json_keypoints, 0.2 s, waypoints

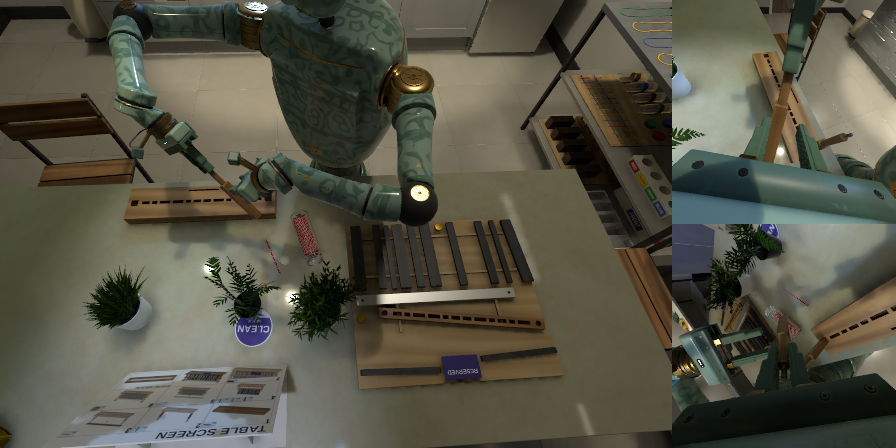R 467 -118 304, -7 63 -77, 7 -77 -64, 14. L 450 -30 276, 8 -73 -68, -99 -10 0, 35. Base. Camera 755 450 1013, -41 -24 -88, -54 84 2
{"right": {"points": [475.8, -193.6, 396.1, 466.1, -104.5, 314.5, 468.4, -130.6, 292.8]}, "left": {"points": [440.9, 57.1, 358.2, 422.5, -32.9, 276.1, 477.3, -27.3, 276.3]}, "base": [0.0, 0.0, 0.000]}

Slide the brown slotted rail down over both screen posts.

{"right": {"points": [502.5, -226.4, 397.3, 496.7, -152.6, 302.3, 494.8, -169.3, 291.5]}, "left": {"points": [435.3, 102.0, 368.0, 413.6, 15.1, 282.5, 474.2, 22.3, 281.6]}, "base": [0.1, 0.2, 0.000]}
